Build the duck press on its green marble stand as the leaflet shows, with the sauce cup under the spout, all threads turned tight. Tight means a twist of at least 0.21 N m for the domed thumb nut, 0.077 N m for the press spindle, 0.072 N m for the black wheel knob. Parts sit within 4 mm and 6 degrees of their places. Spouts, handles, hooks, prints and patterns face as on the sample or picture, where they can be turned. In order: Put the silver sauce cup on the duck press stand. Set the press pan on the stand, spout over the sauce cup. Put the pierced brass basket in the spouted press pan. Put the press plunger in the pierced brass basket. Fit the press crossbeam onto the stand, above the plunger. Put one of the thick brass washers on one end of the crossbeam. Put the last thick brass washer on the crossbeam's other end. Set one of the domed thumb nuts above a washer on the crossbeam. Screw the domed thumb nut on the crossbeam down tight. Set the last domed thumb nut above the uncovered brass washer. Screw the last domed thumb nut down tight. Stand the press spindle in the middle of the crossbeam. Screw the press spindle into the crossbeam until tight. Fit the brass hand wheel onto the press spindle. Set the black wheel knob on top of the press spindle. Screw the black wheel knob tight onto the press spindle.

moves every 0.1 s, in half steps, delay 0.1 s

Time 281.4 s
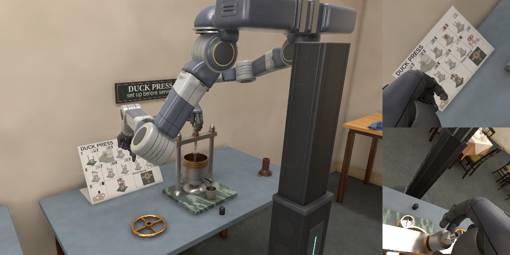C516 R512594588500600501536501407037t515521624i524573626m507572626r490540566l479539560e567527585 L446610531500600500536500407031t515485624i515422625m507456574r490460566l479460559e482561434

hold
hold
hold
R503502497500502500500t500505500i500494500m500495500
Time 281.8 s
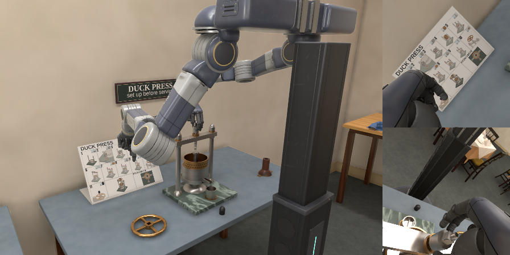C516 R512594588500600500540500408037t515521624i524573626m507572626r490540566l479539560e566526584 L446609532500600500536500407031t515485624i515422625m507456574r490460566l479460559e482561434

R503502497500504500500t500511500i500493500m500494500
R504500499500508500500i500493500m500494500
R504498499500518500500t500500499i500493499m500494499
R503500497500552500500t501505499i499496499m500497499
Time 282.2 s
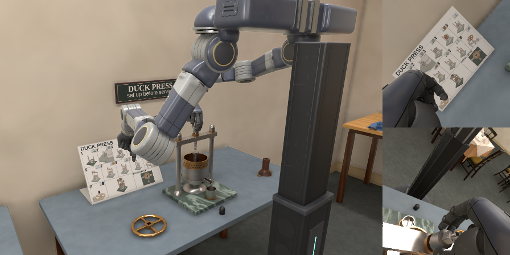C516 R512594588500600500537500407025t515526625i524567626m507567626r490540566l479539560e567527585 L446610531500600500536500407031t515485624i515422625m507456574r490460566l479460559e482561434

R504500499500584500500t502514496i499494498m499494497r500500498l500501498
R506498500500598502500t502523493i498491497m499493496r500500497l501500497e605536525
R506498499500602502500t503524493i498490497m499491497l501501497
R503498497500604500500i498489497m500491497r500500497l501501497
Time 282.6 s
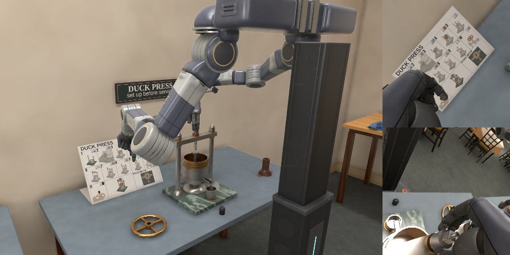C516 R512594588500600501483501401023t514527624i524565625m506565625r490540564l479539558e584533589 L446610531500600500536500407031t515485624i515422625m507456574r490460566l479460559e482561434

R503496497500602500500r500500497e600538489
R503498497500600502500m500490496r500500497l500500498
R503498497500598502500t503521493r500500497l500500498
R503498497500594500500e553542466
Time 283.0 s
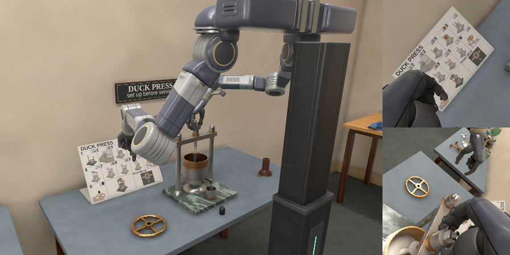C516 R512594588501600501419501442022t514528624i524565626m506566625r490540561l479540555e606542588 L446609532500600500536500407031t515485624i515422625m507456574r490460566l479460559e482561434

R503498497500590500500i498488496r500501497l500501498
R503498497500590500500
R501496498502590500500
R501496498502594500500r499501499l500501499
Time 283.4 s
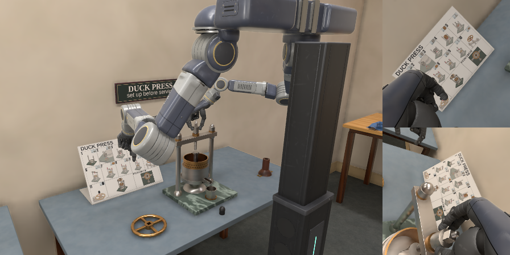C516 R512594588500600500400500500022t514528624i524565626m506566625r490541558l479541553e615551580 L446609532500600500536500407031t515485624i515422625m507456574r490460566l479460559e482561434

R501496498502598500500
R502496500502602500500
R502496500501604498500r500501499
R504496499501602498500e409506490
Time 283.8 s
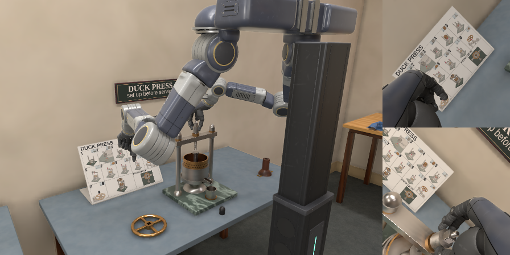C516 R512595588499600499432500573022t514528624i524565626m506566625r490542557l478542551e608562570 L446609532500600500536500407031t515485624i515422625m507456574r490460566l479460559e482561434

R504496499501602498500
R504494499502594500500
R504494499502576500500e425482497
R504494499502550500500
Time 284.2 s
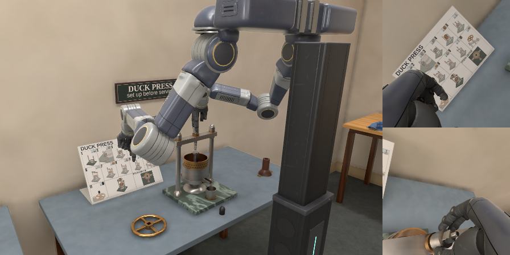C516 R512595588500600500501500600022t515528624i524565626m506565625r490542556l478542551e589562567 L445610532500600500536500407031t515485624i515422625m507456574r490460566l479460559e482561434

R504494499500522500500
R504494499500506500500
hold
hold
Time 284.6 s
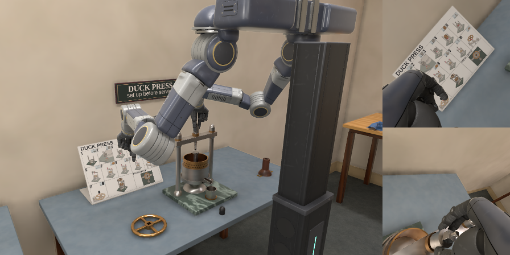C516 R512595588500600500524500597022t515528624i524565626m506565625r490542556l478542551e582561566 L446610532500600500536500407031t515485624i515422625m507456574r490460566l479460559e482561434

R504496499500498500500t501512497i499493498m500494498
R504496499500494500500t500501500i500499500m500499500
R504496499500490500500t500499500i500501500m500501500
R504498499500482500500t500498500i500503500m500503500
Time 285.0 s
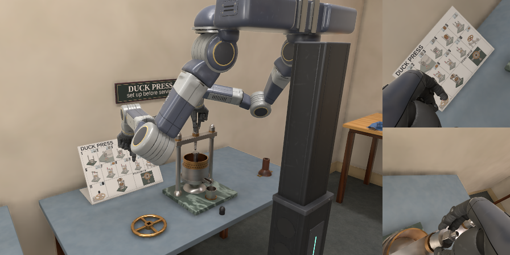C516 R512594588500600500522500598024t515527625i524566626m506566626r490542556l478542551e583561566 L446609531500600500536500407031t515485624i515422625m507456574r490460566l479460559e482561434

R504498499500450500500t500497500i500504500m500504500
R504500499500416500500t500495500i500506500m500506500r500499502l500499501e579512511
R504500499500400500500i500504500m500504500r500500504l500498503
R504498499500398500500r500499503l501497504e589500510
